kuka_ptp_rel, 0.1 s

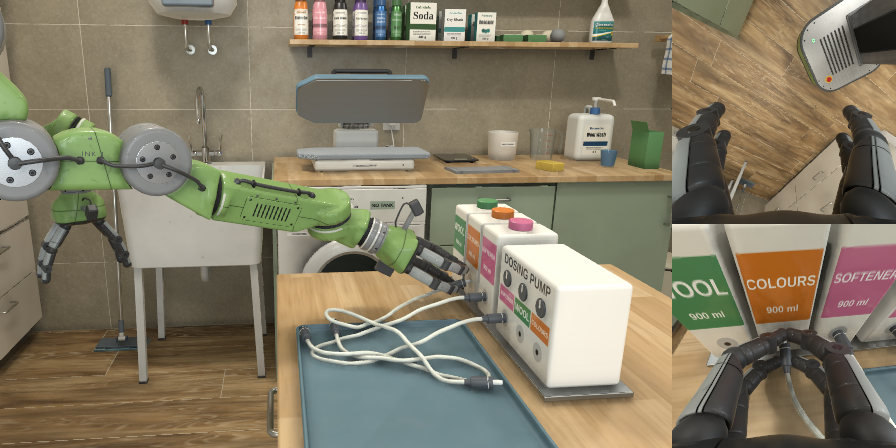R joints 42 17 57 1 110 32 -26, 539 -745 55, 32 -84 -44, -93 -36 0, 0, tips 19 -2 145, 18 8 146, -18 15 146, -18 -10 145. L joints -40 -7 45 81 106 163 115, 385 -57 35, 0 0 -100, -86 51 0, 126, tips 18 74 147, 18 -74 147, -18 -74 147, -18 74 147. Torso joints 748. Base. Camera -430 -879 400, 91 34 -26, 35 -94 1

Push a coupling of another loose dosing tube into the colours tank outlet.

R: PTP_REL {A1 0.09, A2 -1.28, A3 -0.21, A4 2.11, A5 -0.85, A6 -0.68, A7 0.58}
L: PTP_REL {A1 -0.01, A2 -0.11, A3 0.23, A4 -0.10, A5 -0.12, A6 0.12, A7 -0.11}
